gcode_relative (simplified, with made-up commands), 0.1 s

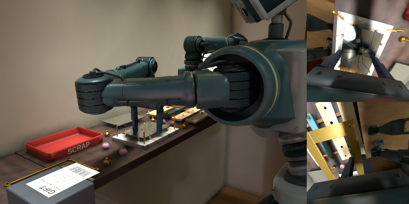R 341 -101 949, 0 0 -100, -100 -2 0, 25. L 397 110 886, 1 0 -100, 100 2 1, 94. Base. Camera -194 821 1191, 60 -76 -23, -79 -62 -2

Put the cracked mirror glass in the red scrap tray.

T1 G91 G1 X0.0 Y0.0 Z0.0 A0.0 B0.0 C0.0 S0.0
T2 G91 G1 X0.0 Y0.1 Z9.7 A0.0 B0.0 C0.0 S85.7
